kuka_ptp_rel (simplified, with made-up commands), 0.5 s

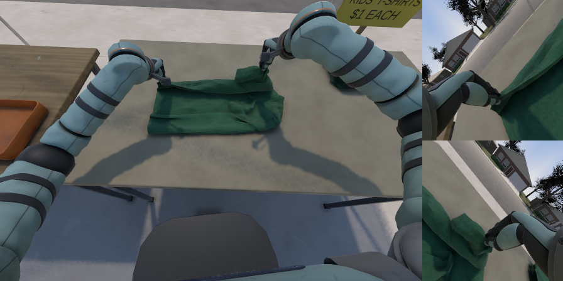R joints 68 63 -40 109 75 -93 82, 614 -224 125, 13 1 -99, 99 1 13, 0, tips 13 33 105, 18 42 105, 3 40 106. L joints 61 33 -31 95 52 -92 67, 651 114 56, 18 -3 -98, -97 15 -18, 0, tips 13 -34 106, 18 -43 106, 3 -41 105. Torso joints 160. Base. Head -6 49. Camera 191 -8 452, 46 -6 -89, -9 -100 2

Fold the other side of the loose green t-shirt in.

R: PTP_REL {A1 -4.01, A2 3.18, A3 0.51, A4 8.97, A5 -2.45, A6 -0.39, A7 5.22}
R: GRIP(0.6)
L: PTP_REL {A1 -2.64, A2 0.92, A3 -0.08, A4 4.19, A5 -2.36, A6 0.86, A7 0.92}
